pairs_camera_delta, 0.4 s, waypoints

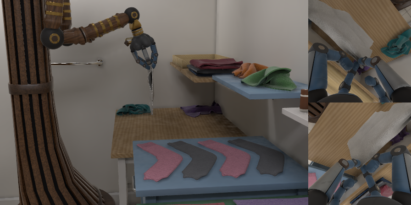R -23 -196 1868, 33 89 33, 94 -34 -1, 4, tips 0 -9 178, 34 0 132, 1 15 181, -34 0 133. L -36 -245 2091, 34 94 8, -94 34 1, 1, tips 0 7 176, 34 0 132, 1 -13 180, -34 0 132. Camera 1282, -1 -98 -20

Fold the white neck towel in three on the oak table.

R: position x=+32 y=-82 z=+14 rotation rx=-0.1 ry=+0.4 rz=-4.9 grip=-4 thumb thumb_x=+0 thumb_y=+5 thumb_z=-3 index index_x=+0 index_y=+0 index_z=+0 middle middle_x=-1 middle_y=-10 middle_z=-5 ring ring_x=+0 ring_y=+0 ring_z=+0 | L: position x=+29 y=-81 z=+14 rotation rx=+0.9 ry=+0.1 rz=-5.2 grip=-1 thumb thumb_x=+0 thumb_y=-3 thumb_z=-1 index index_x=+0 index_y=+0 index_z=+0 middle middle_x=+0 middle_y=+8 middle_z=-4 ring ring_x=+0 ring_y=+0 ring_z=+1
